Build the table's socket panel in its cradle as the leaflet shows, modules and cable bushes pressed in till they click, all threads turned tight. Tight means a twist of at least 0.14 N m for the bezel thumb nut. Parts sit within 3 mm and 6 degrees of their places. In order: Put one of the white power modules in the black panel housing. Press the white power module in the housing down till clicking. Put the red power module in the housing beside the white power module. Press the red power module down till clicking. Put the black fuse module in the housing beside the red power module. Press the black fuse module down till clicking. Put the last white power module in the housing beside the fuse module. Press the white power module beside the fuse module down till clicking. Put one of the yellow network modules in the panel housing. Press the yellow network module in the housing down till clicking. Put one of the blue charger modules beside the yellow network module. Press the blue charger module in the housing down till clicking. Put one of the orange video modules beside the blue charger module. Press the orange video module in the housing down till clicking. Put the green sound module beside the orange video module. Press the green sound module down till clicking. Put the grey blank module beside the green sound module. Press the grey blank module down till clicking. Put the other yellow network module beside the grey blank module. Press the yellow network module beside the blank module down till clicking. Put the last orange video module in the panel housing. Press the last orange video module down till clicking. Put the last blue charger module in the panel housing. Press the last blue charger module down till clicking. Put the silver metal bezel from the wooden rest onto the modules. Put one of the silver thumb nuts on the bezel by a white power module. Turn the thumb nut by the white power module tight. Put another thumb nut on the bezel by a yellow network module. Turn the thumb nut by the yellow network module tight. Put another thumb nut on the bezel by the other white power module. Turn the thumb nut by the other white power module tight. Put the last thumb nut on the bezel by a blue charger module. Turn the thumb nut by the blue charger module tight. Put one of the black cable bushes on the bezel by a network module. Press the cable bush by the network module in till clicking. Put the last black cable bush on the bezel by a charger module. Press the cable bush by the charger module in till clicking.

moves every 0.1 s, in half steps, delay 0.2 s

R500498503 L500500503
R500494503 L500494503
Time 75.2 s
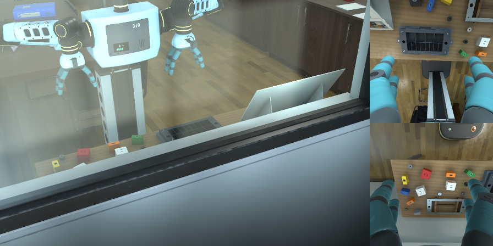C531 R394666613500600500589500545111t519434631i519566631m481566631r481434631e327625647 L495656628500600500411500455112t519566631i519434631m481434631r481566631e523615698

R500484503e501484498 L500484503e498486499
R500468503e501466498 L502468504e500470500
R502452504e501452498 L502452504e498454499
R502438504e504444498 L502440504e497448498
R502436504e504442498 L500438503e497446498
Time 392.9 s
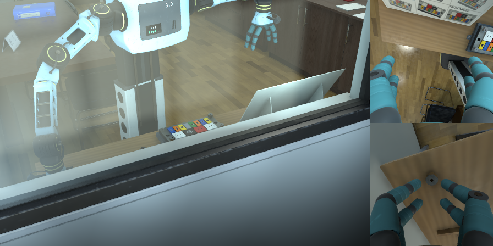C531 R395730527509600502483500599029t519477631i519523631m481523631r481477631e386630588 L575655683500600500419500442112t519566631i519434631m481434631r481566631e568617757

hold
hold
R500508503
R499518504499498502500
R500520503
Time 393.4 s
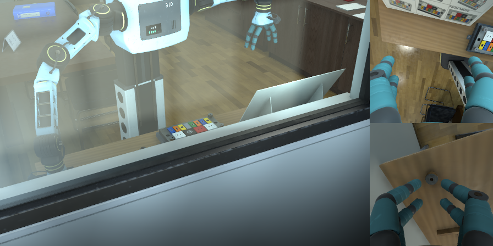C531 R395730527509600502483500599029t519477631i519523631m481523631r481477631e386630588 L575655683500600500419500442112t519566631i519434631m481434631r481566631e568617757

R500516503
R499510502
R500508503
hold
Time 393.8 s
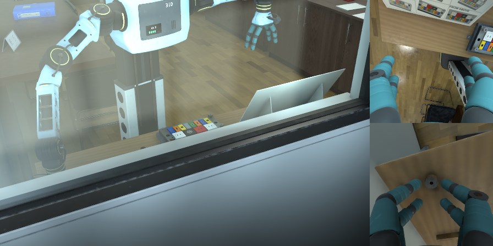C531 R395733527508600502482500598029t519477631i519523631m481523631r481477631e388633588 L575655683500600500419500442112t519566631i519434631m481434631r481566631e568617757

hold
hold
Rt500506500i500494500m500494500r500505500
Rm500490500r500510500
Rt500506500i500494500m500493500
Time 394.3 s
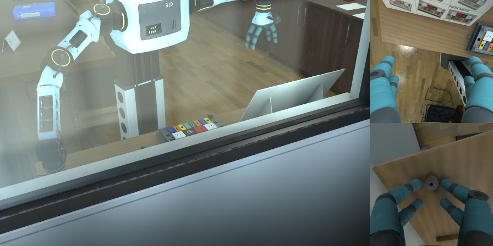C531 R395734527508600501482500598027t519478631i519522631m481522631r481478631e388633588 L575655683500600500419500442112t519566631i519434631m481434631r481566631e568617757

Rt500506500i500494500m500495500r500505500
Rt500502499i500497499m500498499
Rt500506497i500491496m500493497r500506497
Rt500509496i500485494m500487495r500512495
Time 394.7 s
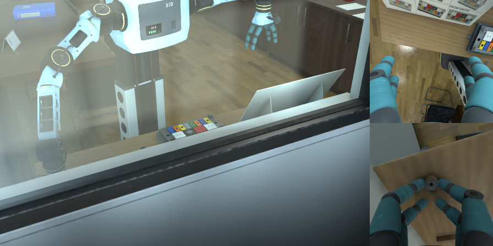C531 R395734527508600501482500598017t519484632i519517632m481514631r481486631e388633588 L575655683500600500419500442112t519566631i519434631m481434631r481566631e568617757

Rt500510496i500483493m500486494r500514494
R502496504t500510496
R511482516t500511496m500493497
R523466533
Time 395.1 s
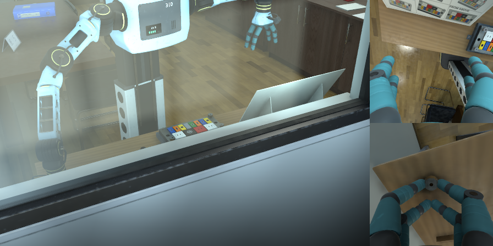C531 R395734527508600501482500598014t519485630i519516631m481506627r481494628e388633588 L575655683500600500419500442112t519566631i519434631m481434631r481566631e568617757

R547462566i500483493
R570466596
R587474620501500498500
R595480626
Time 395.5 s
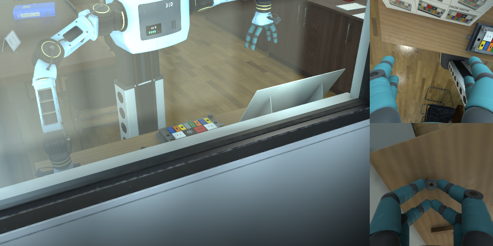C531 R402728536508600501482501598014t519485630i519516631m481506628r481494628e378624592 L575655683500600500419500442112t519566631i519434631m481434631r481566631e568617757

R586484614501490498500
R571488595500474497500
R556490575497442498500
R547492566494410498500
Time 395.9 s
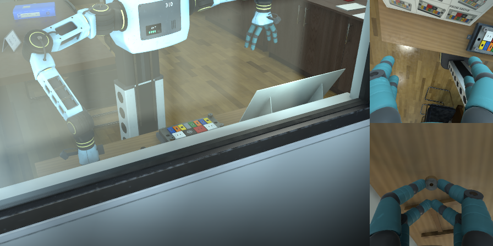C531 R417725556508600500477502597014t519485630i519516631m481506628r481494628e371621597 L575655683500600500419500442112t519566631i519434631m481434631r481566631e568617757

R542494560493390500500
R542494557491384498500
R542494557490382500500
R542492557490382500500
